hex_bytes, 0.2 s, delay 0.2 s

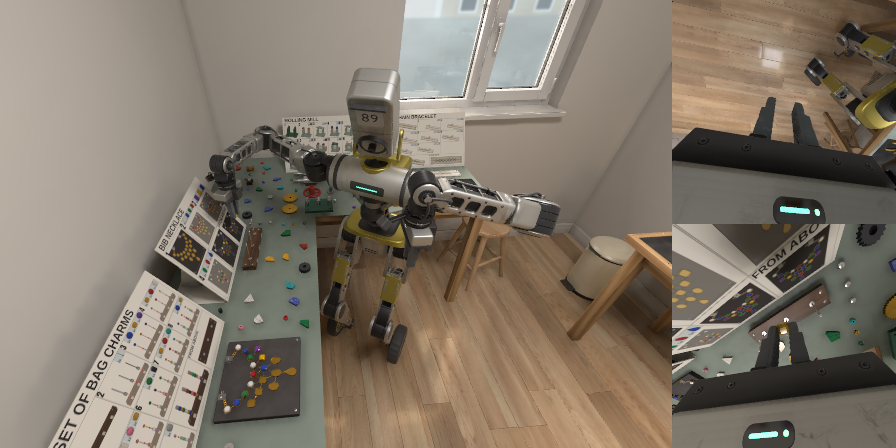R -393 702 940, 1 100 0, 28 0 96, 15. L 182 560 556, 0 100 1, -4 -1 100, 24. Base. Camera 877, -1 63 78, 100 1 0

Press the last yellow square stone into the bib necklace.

7FC803828800800800FFF800800800800800800C77800800800
